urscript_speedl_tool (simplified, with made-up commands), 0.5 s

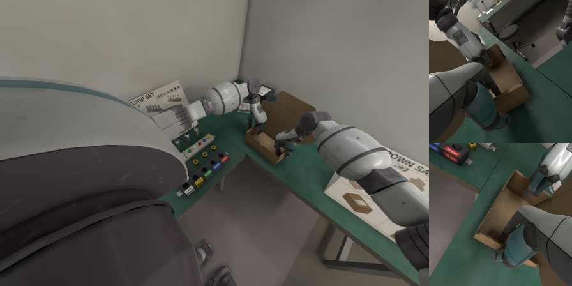R 383 663 433, 23 92 -31, -56 38 74, 4, tips 22 43 152, 23 80 153, 8 55 83. L 249 655 609, -1 100 3, -63 -3 78, 29, tips 21 -24 153, 22 -92 155, 9 -54 92. Base. Camera 1514, 0 79 61, 100 0 0

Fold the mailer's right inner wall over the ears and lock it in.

right: speedl(in_tool([-0.001, 0.009, 0.012, -0.30, -0.01, 0.00]), a=5)
right: rq_move(255)
right: set_thumb([0.003, 0.019, -0.007])
right: set_index([0.001, -0.005, -0.001])
right: set_middle([0.000, 0.000, -0.003])
left: speedl(in_tool([0.000, 0.000, 0.000, 0.00, 0.00, 0.00]), a=5)
left: rq_move(192)
left: set_thumb([0.000, 0.000, 0.000])
left: set_index([0.000, 0.000, 0.000])
left: set_middle([0.000, 0.000, 0.000])
set_base([0.000, 0.000, 0.000])
